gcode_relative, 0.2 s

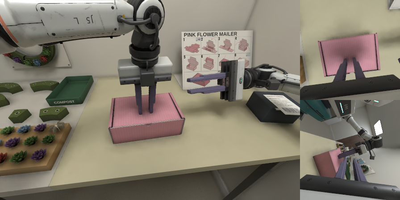R 468 -204 161, -3 100 -2, 41 3 91, 24. L 464 -54 91, 9 0 -100, 0 -100 0, 24. Base. Head -10 37. Camera 156 -15 363, 79 -14 -60, -17 -98 0

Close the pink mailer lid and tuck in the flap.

T2 G91 G1 X0.4 Y0.0 Z10.2 A0.0 B0.0 C0.0 S23.6
